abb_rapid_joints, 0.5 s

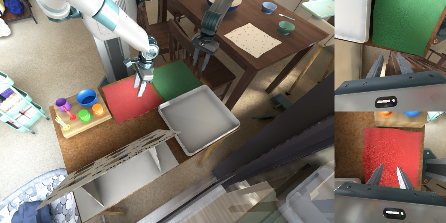R joints 127 -2 -138 108 127 -56 173, 492 -52 60, -8 -26 -96, -99 14 4, 51. L joints 107 59 -108 120 96 -83 -10, 511 322 79, 0 0 -100, -94 -35 0, 50. Torso joints 561. Base. Camera 1026 -227 750, -43 30 -85, 51 86 5
T_ROB_R: MoveAbsJ [127.2,-1.7,-138.0,108.5,126.8,-55.8,173.0], vmax, fine, tool0;
T_ROB_R: g_MoveTo 50.5;
T_ROB_L: MoveAbsJ [107.2,59.0,-108.3,120.1,95.7,-82.7,-10.2], vmax, fine, tool0;
T_ROB_L: g_MoveTo 49.8;
Set_torso [561.5];
Set_base [0.0,0.0,0.0];

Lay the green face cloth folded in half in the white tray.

T_ROB_R: MoveAbsJ [127.9,-10.3,-137.3,109.5,128.4,-35.5,173.6], vmax, fine, tool0;
T_ROB_L: MoveAbsJ [102.5,57.9,-110.1,127.5,89.3,-78.5,-21.6], vmax, fine, tool0;
